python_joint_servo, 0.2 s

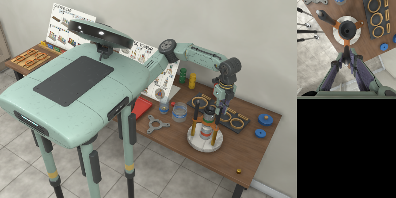R joints 8 114 74 95 -116 -102 10, 452 -420 274, 0 0 -100, 87 -50 0, 18. Torso joints 605. Base. Camera -608 -697 1253, 63 40 -66, 55 -83 2
arm.servo_j([0.148, 1.984, 1.288, 1.666, -2.021, -1.786, 0.166])
arm.gripper.move(0.018)
torso.move(0.605)
base.move(0.000, 0.000, 0.000)

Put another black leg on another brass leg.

arm.servo_j([0.153, 1.979, 1.294, 1.667, -2.014, -1.781, 0.164])
arm.gripper.move(0.012)
